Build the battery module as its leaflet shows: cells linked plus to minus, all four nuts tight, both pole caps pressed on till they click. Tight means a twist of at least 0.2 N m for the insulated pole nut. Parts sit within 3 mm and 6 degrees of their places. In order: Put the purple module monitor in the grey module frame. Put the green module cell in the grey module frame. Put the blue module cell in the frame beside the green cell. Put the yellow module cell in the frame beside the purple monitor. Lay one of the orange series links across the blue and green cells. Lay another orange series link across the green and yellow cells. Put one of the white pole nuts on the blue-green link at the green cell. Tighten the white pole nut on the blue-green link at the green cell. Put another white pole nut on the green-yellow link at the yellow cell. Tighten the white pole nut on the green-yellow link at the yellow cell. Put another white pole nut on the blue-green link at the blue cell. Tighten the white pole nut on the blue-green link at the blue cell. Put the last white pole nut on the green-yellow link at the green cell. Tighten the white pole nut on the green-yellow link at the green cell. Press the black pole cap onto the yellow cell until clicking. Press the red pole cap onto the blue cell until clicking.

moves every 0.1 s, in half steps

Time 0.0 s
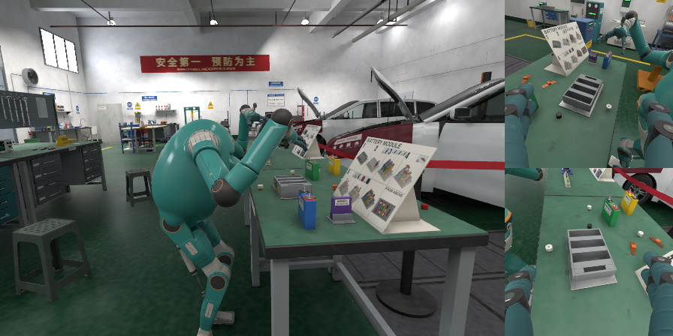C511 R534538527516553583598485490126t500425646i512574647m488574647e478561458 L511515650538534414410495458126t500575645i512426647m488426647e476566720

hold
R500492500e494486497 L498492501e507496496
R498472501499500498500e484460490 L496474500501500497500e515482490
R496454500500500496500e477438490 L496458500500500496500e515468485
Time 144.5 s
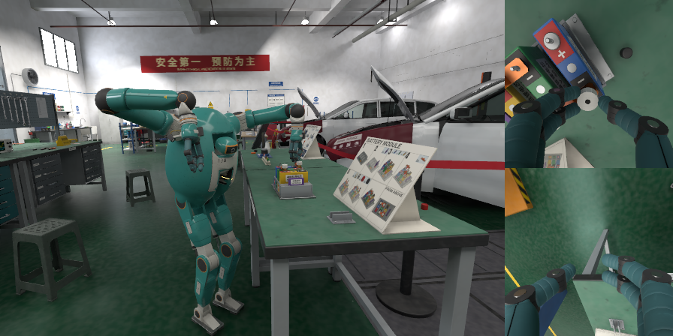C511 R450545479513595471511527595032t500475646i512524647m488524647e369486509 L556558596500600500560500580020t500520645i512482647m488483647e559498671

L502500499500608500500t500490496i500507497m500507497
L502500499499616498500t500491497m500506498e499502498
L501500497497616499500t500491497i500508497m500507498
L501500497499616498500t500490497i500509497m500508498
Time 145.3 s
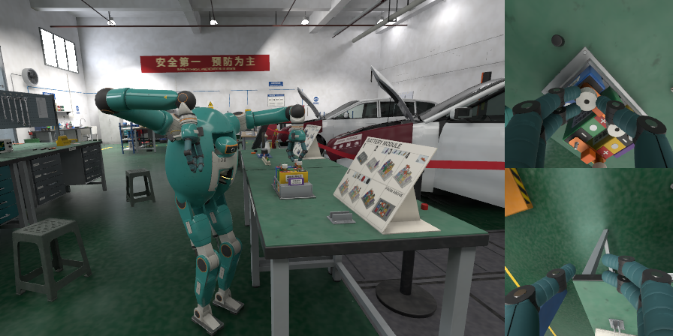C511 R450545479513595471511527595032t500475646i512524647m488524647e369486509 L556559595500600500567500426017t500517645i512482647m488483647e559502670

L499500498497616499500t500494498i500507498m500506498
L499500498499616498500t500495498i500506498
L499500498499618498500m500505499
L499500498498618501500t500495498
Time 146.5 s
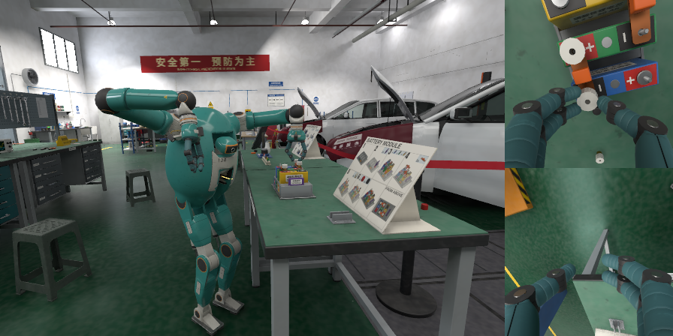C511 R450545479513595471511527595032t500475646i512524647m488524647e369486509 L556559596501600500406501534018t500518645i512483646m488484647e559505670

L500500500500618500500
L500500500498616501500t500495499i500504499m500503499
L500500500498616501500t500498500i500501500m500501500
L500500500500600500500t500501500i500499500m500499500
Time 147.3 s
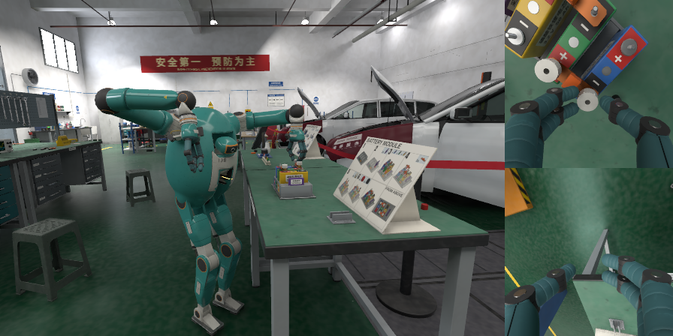C511 R450545479513595471511527595032t500475646i512524647m488524647e369486509 L556558596500600499426501567025t500522646i512479647m488480647e559506671

L499500498501384502500m500498500
L499500498501382502500i500499500
L500500500501382502500t500501500
L501500497502382499500e499488498
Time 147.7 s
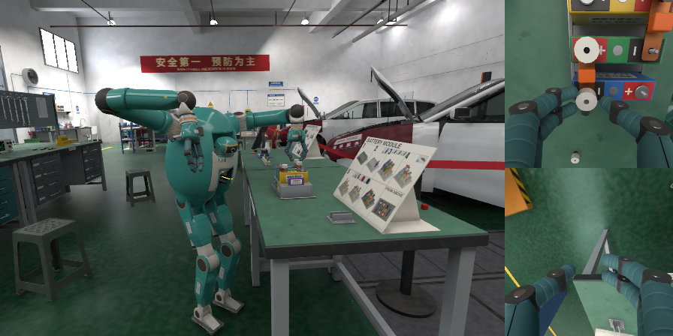C511 R450545479513595471511527595032t500475646i512524647m488524647e369486509 L556558596500600500401500485027t500522646i512478647m488478647e559505670

L501500497502382499500
L501500497500384500500
L502500499500384500500
L504500498501384502500
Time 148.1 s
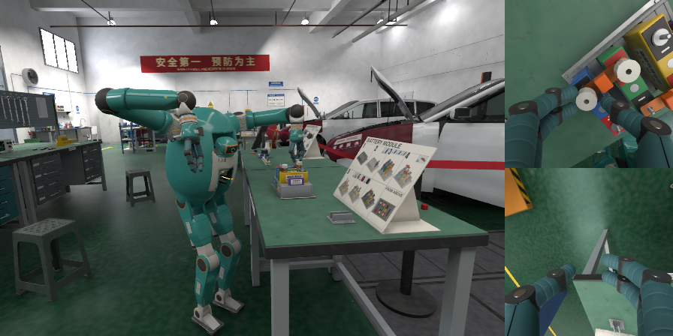C511 R450545479513595471511527595032t500475646i512524647m488524647e369486509 L556558595500600500450500414028t500523646i512478647m488478647e559504670

L504500498501384502500
L502500499500382500500
L501500502502384499500e498488501
L501500502503384501500
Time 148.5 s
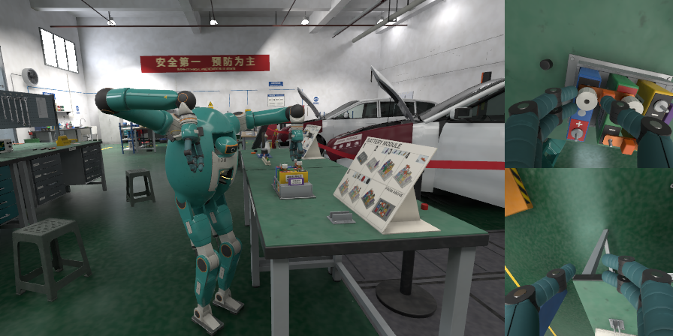C511 R450545479513595471511527595032t500475646i512524647m488524647e369486509 L556558595501600500535500406028t500523646i512478647m488478647e559502670

L503500501501382502500
L503502501500382500500
L503500501500384500500
L501498502501384502500
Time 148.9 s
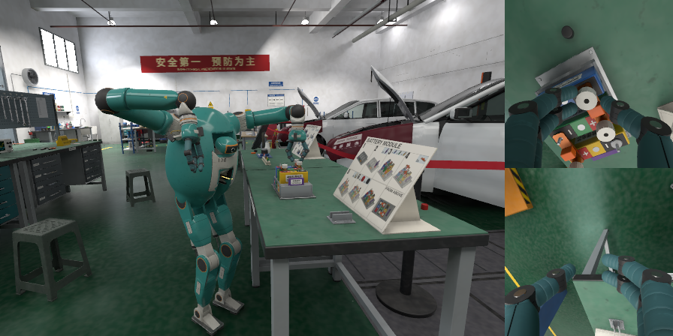C511 R450545479513595471511527595032t500475646i512524647m488524647e369486509 L557559595500600499595500468028t500523646i512478647m488478647e559501670

L499500503501384502500e499488503
L499502503502384499500t500495500i500505500m500505500
L497502504503382501500m500506500
L497500504501390502500t500495500i500505500
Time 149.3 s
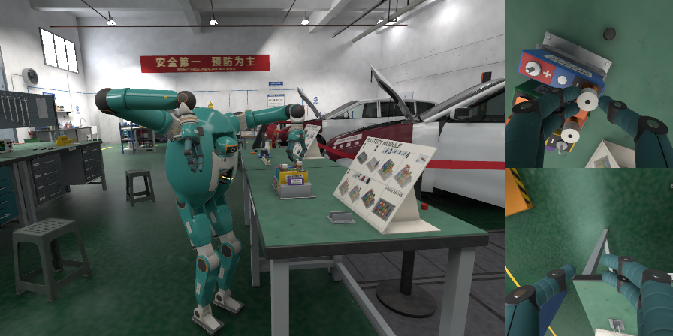C511 R450545479513595471511527595032t500475646i512524647m488524647e369486509 L557559596500600500585500553021t500520646i512482647m488482647e559499670

L497500504500434500500t500499500i500506500m500506500
L499500503500476500500t500495498i500503499m500505498
Lt500485494i500510496m500513495
Lt500476489i500516493m500519492
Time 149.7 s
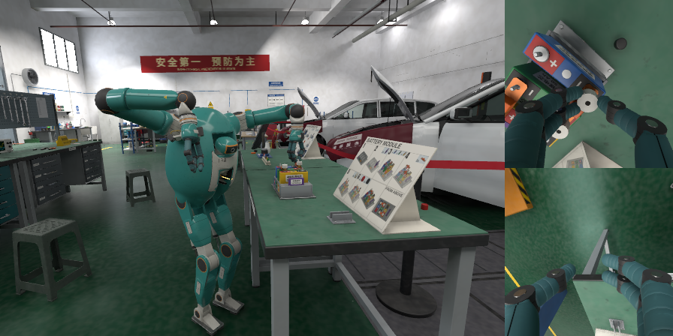C511 R450545479513595471511527595032t500475646i512524647m488524647e369486509 L556559596500600500573500569016t500518645i512485646m488483647e559499671

Lt500475488i500517493m500520491
Li500517493m500521491
L500500500500526500500t500482492i500512495m500517493
L502498499499572498500t500484493i500511496m500516494
L502498499499604498500
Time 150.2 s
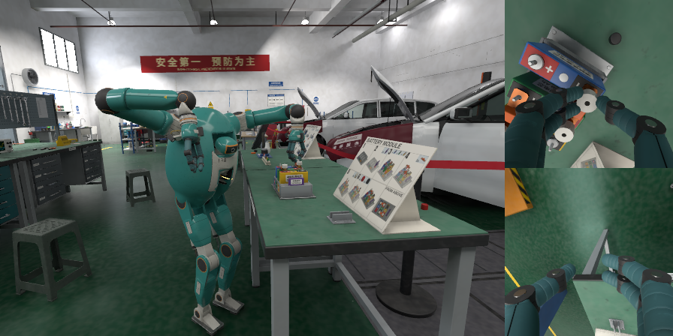C511 R450545479513595471511527595032t500475646i512524647m488524647e369486509 L556559596500600499588500548016t500517645i512485646m488483647e559500671

L504500498500614500500t500482492i500512495m500517493e501502497
L503500496500616500500t500480491i500514494m500519492
L501498497499616498500t500478489i500516493m500521491
L501498497497616499500t500477489
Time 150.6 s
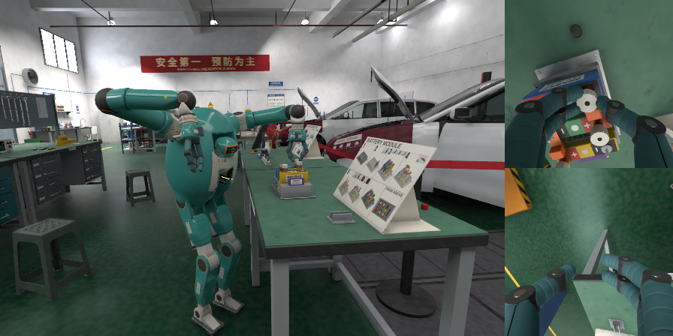C511 R450545479513595471511527595032t500475646i512524647m488524647e369486509 L557559596500600500593500464016t500517645i512485646m488483647e559501671

L500498496497614499500
L500498496499614498500m500522491
L500498496499614498500e500500496
L498498496500616500500
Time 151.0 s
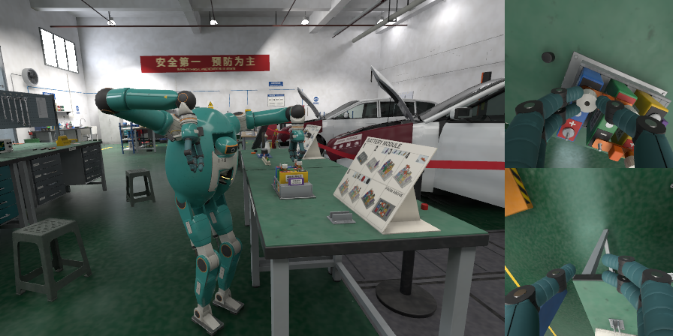C511 R450545479513595471511527595032t500475646i512524647m488524647e369486509 L557559595500600500532500405016t500517645i512485646m488483647e559502670

L498498496497616499500
L498498496497616499500
L496498497497616499500
L496498497500614500500e499500498
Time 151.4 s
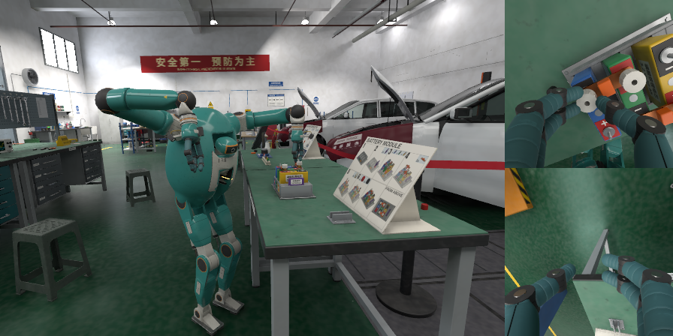C511 R450545479513595471511527595032t500475646i512524647m488524647e369486509 L556559595500600500448500415016t500517645i512485646m488483647e559504670

L497498499500616500500
L497498499497590499500
L499498498497544499500
hold
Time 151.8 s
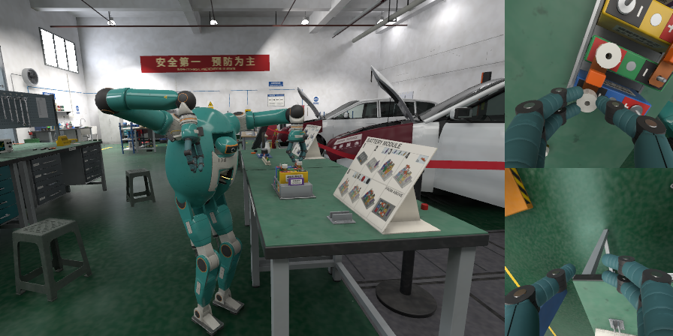C511 R450545479513595471511527595032t500475646i512524647m488524647e369486509 L556559595500600500408500461016t500517645i512485646m488483647e559504670

hold
L499498498500542500500
L497498499500586500500t500475488i500517493m500523490
L497498499498602501500
